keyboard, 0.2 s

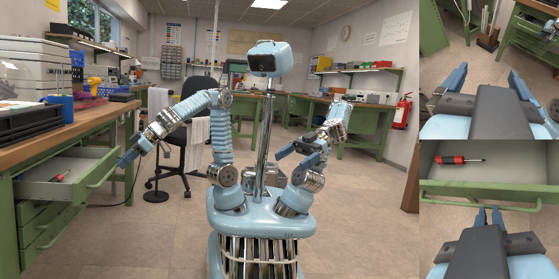R -283 309 909, -67 71 -21, -30 -1 95, 16. L 276 232 830, -78 40 -47, -52 0 86, 94. Camera 344, 2 22 98, 100 -8 0

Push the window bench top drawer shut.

R> a45 s2 x1
